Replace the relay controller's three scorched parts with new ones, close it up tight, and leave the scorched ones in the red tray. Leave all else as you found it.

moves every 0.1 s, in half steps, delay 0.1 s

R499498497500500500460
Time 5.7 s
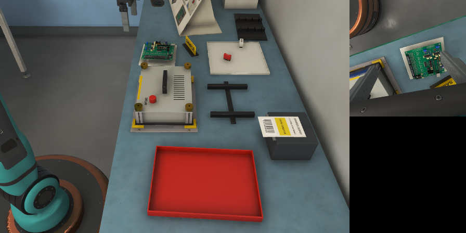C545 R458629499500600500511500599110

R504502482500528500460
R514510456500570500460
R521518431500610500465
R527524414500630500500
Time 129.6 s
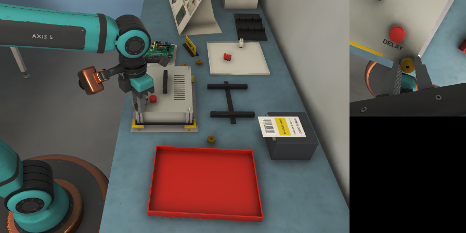C545 R471652413500600500563500422023

R498498499500372500500
R498498499500364500500
R498498499500360500500
R498498499500360500500
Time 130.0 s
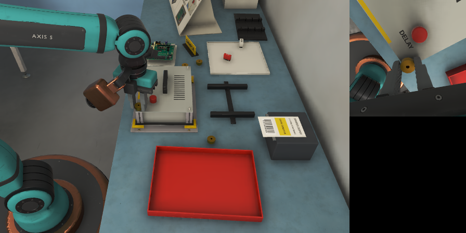C545 R471652413500600500599500488023

R498498499500358500500
R500498500500358500500
R500498500500358500500
R500498500500360500500
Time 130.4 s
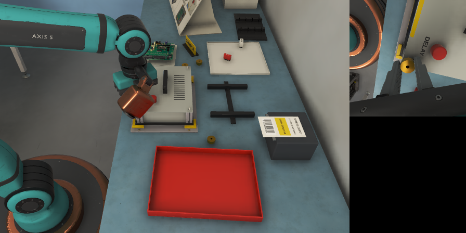C545 R471652413500600500583500556023

R500498500500360500500
R500498500501360498500
R500498500501358498500
R500498500501358498500
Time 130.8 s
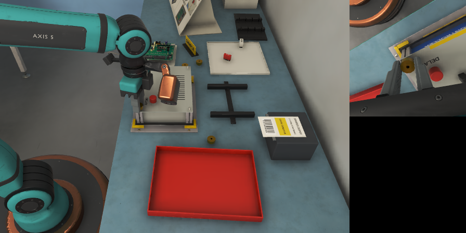C545 R471652413499600500507500600023

R500498500501358498500
R500498500501360498500
R500498500501360498500
R500498500501360498500
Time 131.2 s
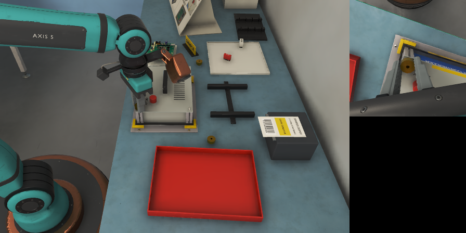C545 R471652413499600500432500574023

R499498502503358499500
R499498502503358499500
R499498502502358501500
R499498502500360500500
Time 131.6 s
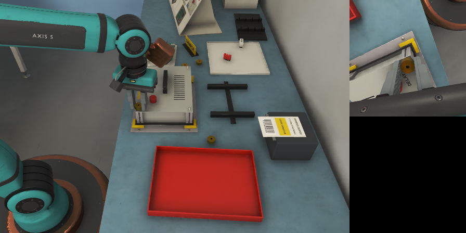C545 R471652413500600500401500512023

R499498502500360500500
R499498502500360500500
R499498502500358500500
R499498502500358500500
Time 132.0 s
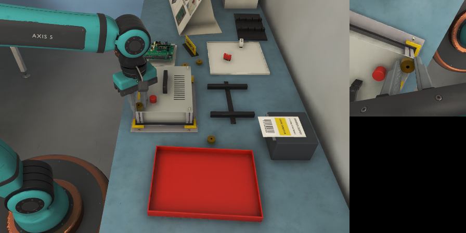C545 R471652413500600500430500429023

R497498501500358500500
R497498501500388500500
R497498501500430500500
hold
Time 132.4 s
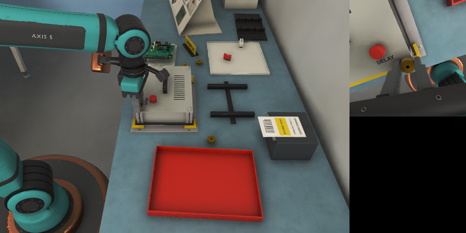C545 R471652413500600500497500400023

hold
hold
hold
R497498501500536500510
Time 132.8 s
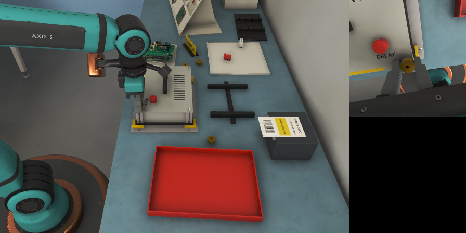C545 R471652413500600500504500400023

R497498501500574500509
R500498500500612500500
R500498500502630501500
R500498500502638501500
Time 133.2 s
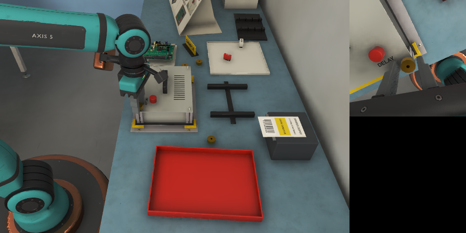C545 R471652413500600500455500411032

R498498499500640500500
R498498499500640500500
R498498499500642500500
R498498499501642498500
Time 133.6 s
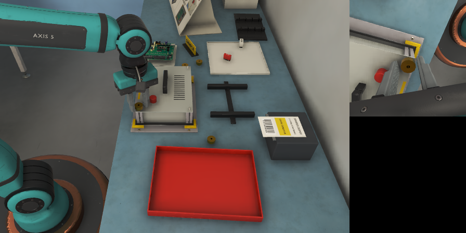C545 R471652413499600500404499471032

R498498499501642498500
R497498501499640497500
R497500501500640500500
R497500501500640500500
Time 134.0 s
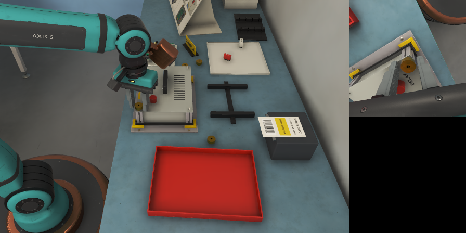C545 R471652413500600500413500550032

R498500499500642500500
R498498499498642499500
R498498499498642499500
R498498499498640499500
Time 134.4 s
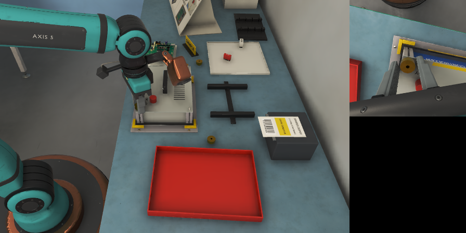C545 R471652413500600500477500597032

R498498499500640500500
R497498501500640500500
R497498501500640500500
R497498501500640500500
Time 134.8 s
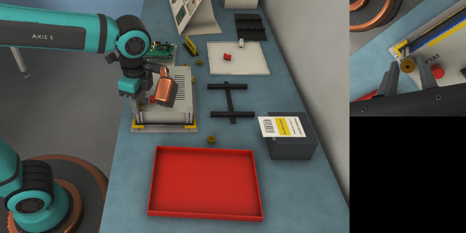C545 R471652413500600500545500589032

R498498499500642500500
R498498499499642502500
R498498499499642502500
R500498500499640502500
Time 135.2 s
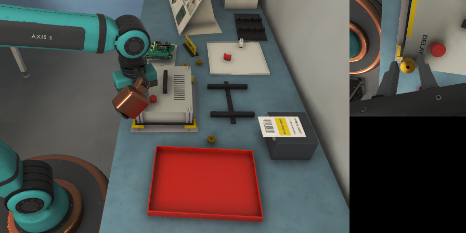C545 R471652413500600500598500518032

R500498500500640500500
R498498499500640500500
R497500501500640500500
R497500501499614502500
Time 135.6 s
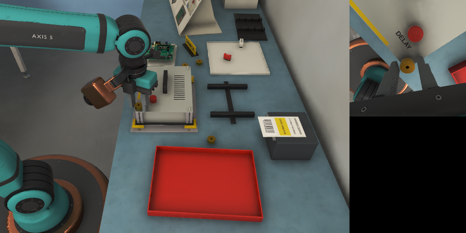C545 R471652413500600500581500442032

R498500499499570502500
R498498499
hold
hold
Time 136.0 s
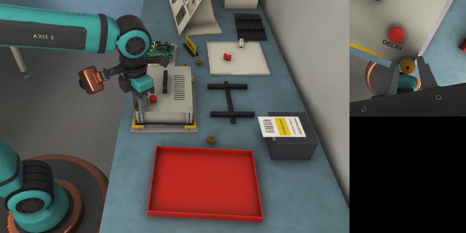C545 R471652413500600500560500420032

hold
R500498500501464498468
R500498500501428498500
R498498499500390500500
R498498499500372500500
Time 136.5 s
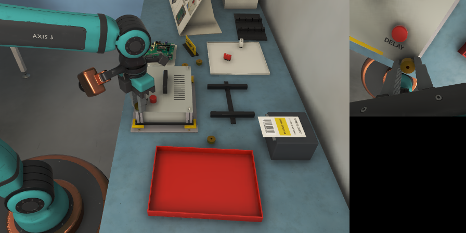C545 R471652413500600500576500435024

R498498499500362500500
R498498499500358500500
R500498500500358500500
R500498500500358500500
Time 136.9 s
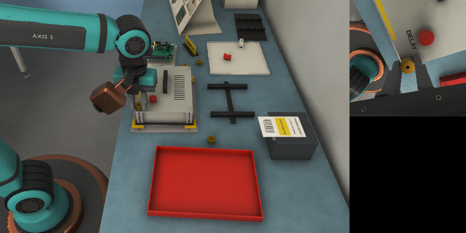C545 R471652413500600500600500498024

R500498500500360500500
R500498500500360500500
R500498500500360500500
R500498500500358500500
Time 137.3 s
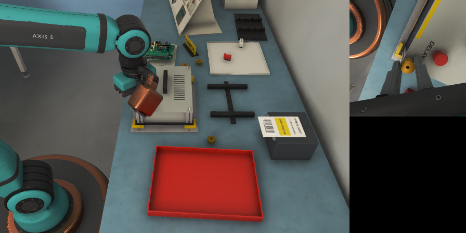C545 R471652413500600500570500571024

R500498500500358500500
R500498500500358500500
R500498500500360500500
R500498500500360500500
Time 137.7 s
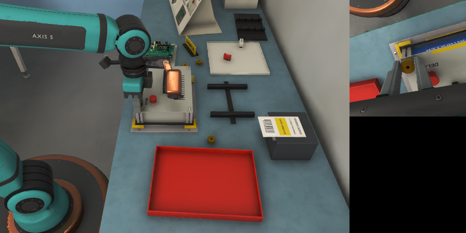C545 R471652413500600500497500600024

R500498500500360500500
R500498500500358500500
R500498500500358500500
R500498500500358500500
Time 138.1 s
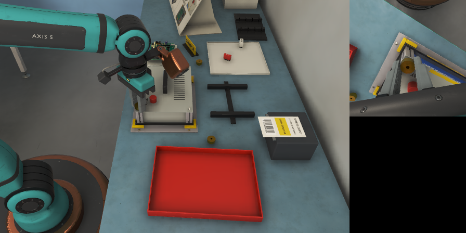C545 R471652413500600500425500567024

R500498500500360500500
R500498500500360500500
R499498502500360500500
R499498502500358500500
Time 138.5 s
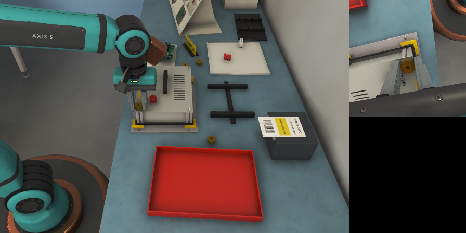C545 R471652413500600500400500492024

R499498502500358500500
R499498502500358500500
R500498500500360500500
R500496500500360500500
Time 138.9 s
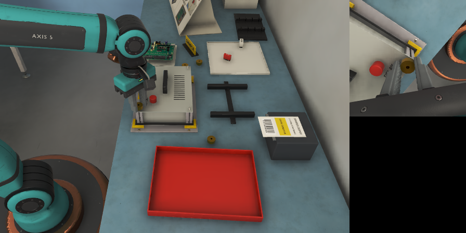C545 R471652413500600500446500416024

R498498499500388500500
R498498499500430500500
hold
hold
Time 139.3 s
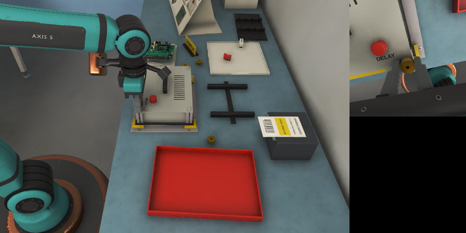C545 R471652413500600500502500400024

hold
R497498501500506500510
R497498501500536500509
R498498499500572500500
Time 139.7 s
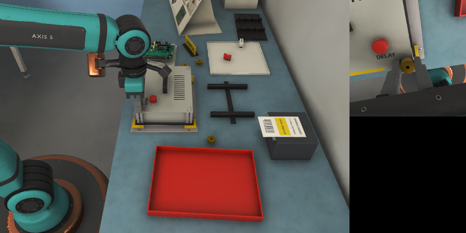C545 R471652413500600500502500400033

R498498499500608500500
R498498499500626500500
R500498500500636500500
R500498500500640500500
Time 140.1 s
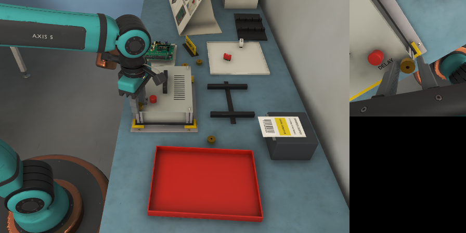C545 R471652413500600500446500416033

R498498499501642498500
R497498501501642498500
R497498501501640498500
R497498501500640500500
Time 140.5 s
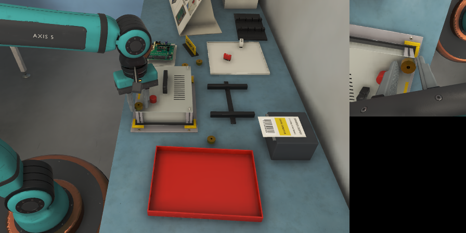C545 R471652413500600500402500481033

R498498499500640500500
R498498499500642500500
R498498499498642499500
R498498499498642499500
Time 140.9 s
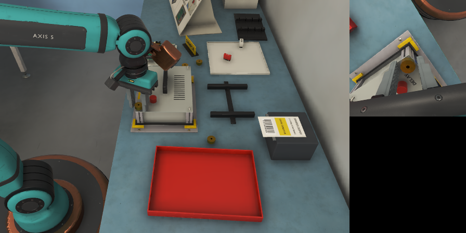C545 R471652413499600500419499558033

R498498499498640499500
R498498499501640498500
R497498501501640498500
R497498501500642500500
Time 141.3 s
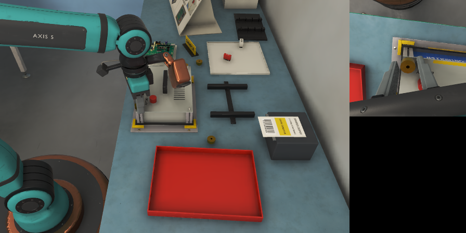C545 R471652413500600500486500599033

R497498501500642500500
R498498499499642502500
R498498499497640501500
R498498499497640501500
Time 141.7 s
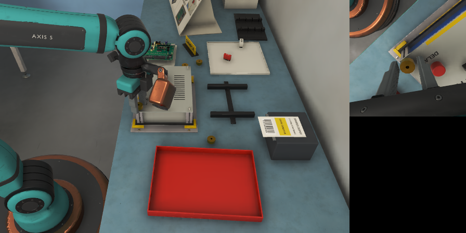C545 R471652413500600501563500578033

R500498500498640499500
R500498500500640500500
R498498499500642500500
R497498501500642500500
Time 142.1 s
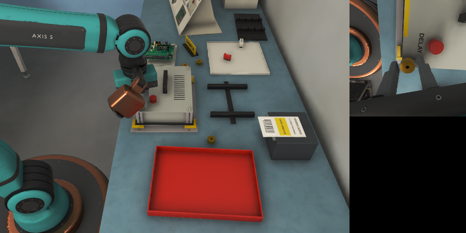C545 R471652413500600500600500509033

R497498501500642500500
R497498501500640500500
R498498499502612501500
R498498499502568501500
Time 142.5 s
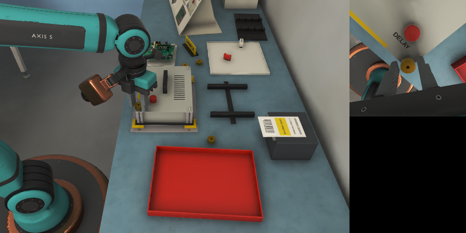C545 R471652413500600500581499441033

hold
hold
R500498500500500500500
hold
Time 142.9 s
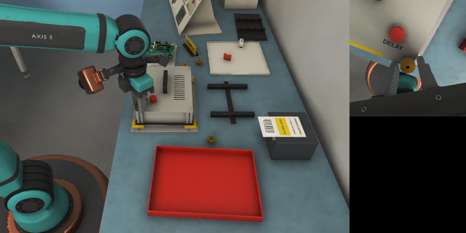C545 R471652413500600500560500420033

R498498499500492500468
R498498499500462500500
R498498499500424500500
R498498499500388500500
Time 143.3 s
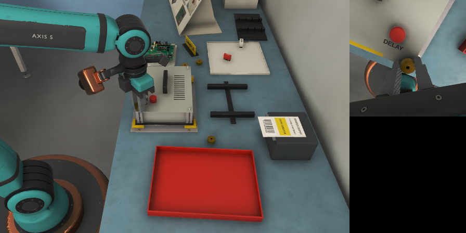C545 R471652413500600500568500426024

R498496499500368500500
R498496499500358500500
R498496499500356500500
R498496499500354500500
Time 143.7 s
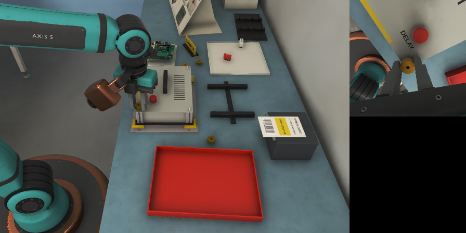C545 R471652413500600500600500491024

R498496499500354500500
R500496500500354500500
R500494500500356500500
R500494500500356500500
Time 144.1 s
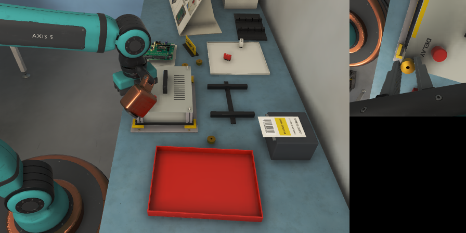C545 R471652413500600500573500568024

R500494500501356498500
R500494500501354498500
R500494500501354498500
R502494501501354498500
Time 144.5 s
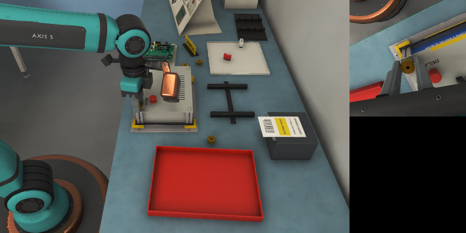C545 R471652413499600500499500600024

R502492501501354498500
R500494500500354500500
R499496502502354501500
R499496502502372501500
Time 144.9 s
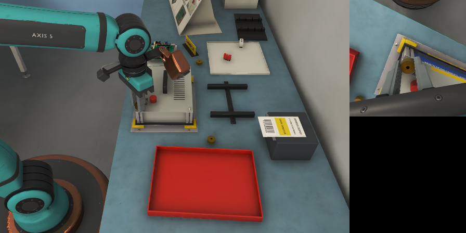C545 R471651413500600499425500566024

R499496502503416499500
R499496502503460499500
R499498502
R499498502500498500500
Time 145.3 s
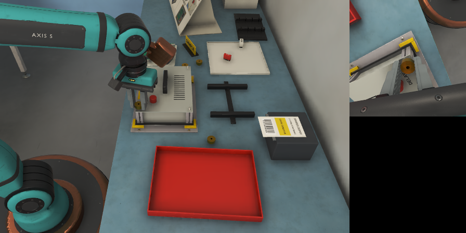C545 R471651413500600500403500524024

hold
hold
R499476480501516498500
R497460456501532498500
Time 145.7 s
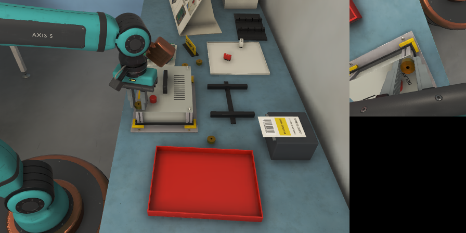C545 R471651413500600499403500523024

R494466417501548498500
R492496393500556500500
R493544402500558500500
R495578426497560501500
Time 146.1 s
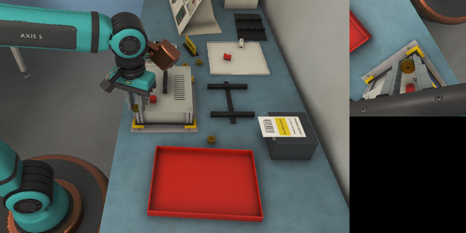C545 R470648400500600501412500547024

R495596460497560501500
R499596480498560499500
R498576493498552499500
R499554497499542497500
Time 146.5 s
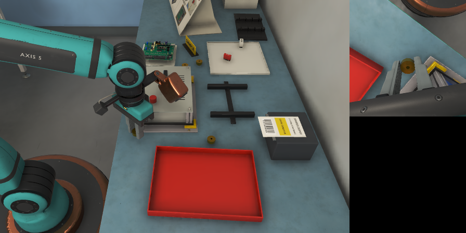C545 R470663392500600500433500574024

R498530499500528500500
R497512501
hold
hold
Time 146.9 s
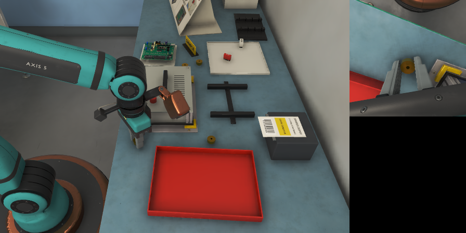C545 R470668392500600500446500584024

hold
R498498499500500500519
hold
hold
hold
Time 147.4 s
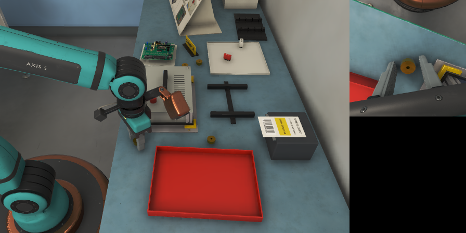C545 R470668392500600500446500584043

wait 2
R499462502500490500500
R501424504500480500500
R504384512501466498500
R508368524501456498500
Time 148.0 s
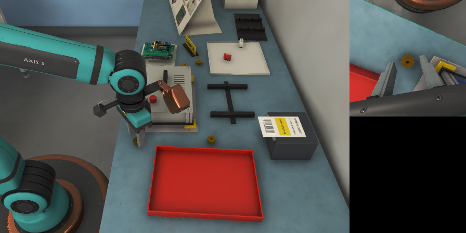C545 R470661393500600500441500580043

R518370549500448500500
R528382574500446500500
R542410602500446500500
R551440623500446500500
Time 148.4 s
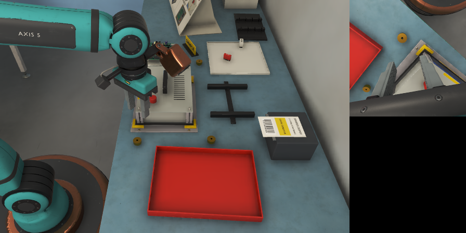C545 R474641401500600500420500560043

R557468638500444500500
R558490645500444500500
R556508644502444501500
R553528634502446501500
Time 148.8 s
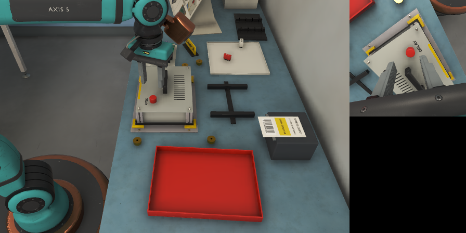C545 R484635426500600499404501529043

R541556604502450501500
R528578570502456501500
R513582535502470501500
R503570514
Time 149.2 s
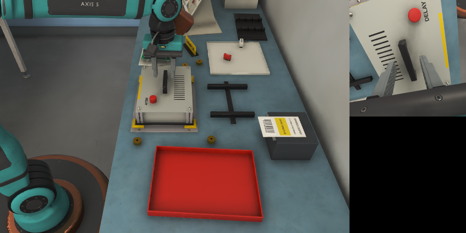C545 R490646440500600499400500503043

R499542502
R496520499
hold
R498500499
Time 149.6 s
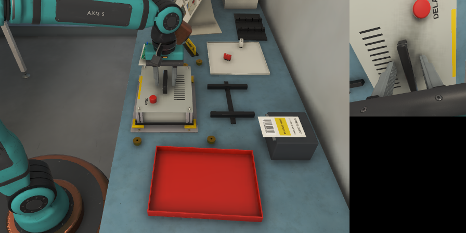C545 R490652440500600500400500501043

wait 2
R498498499500500500460
R498498499500500500460
R498498499500500500466
hold
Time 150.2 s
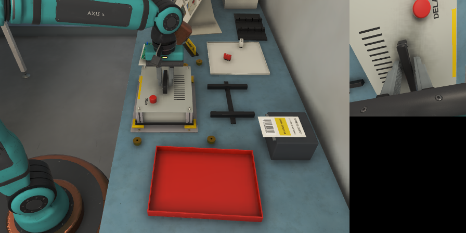C545 R490652440500600500400500501013

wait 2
R498492499
R498480499
R504460499
R513432498
R543422499
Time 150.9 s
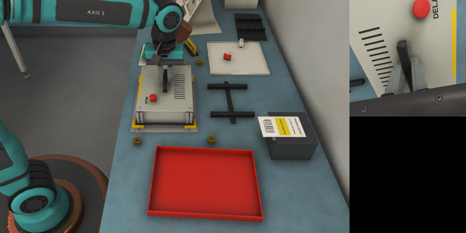C545 R490649440499600500400499501013

R584428498
R621450499
R644472501
R651490500
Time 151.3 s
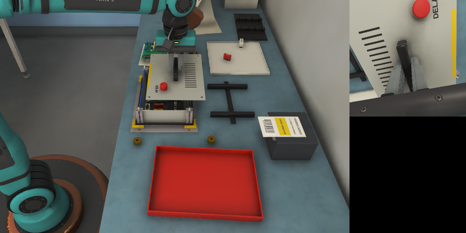C545 R505638440499600500400499501013

R651502500
R643518499
R632538499
R606562500
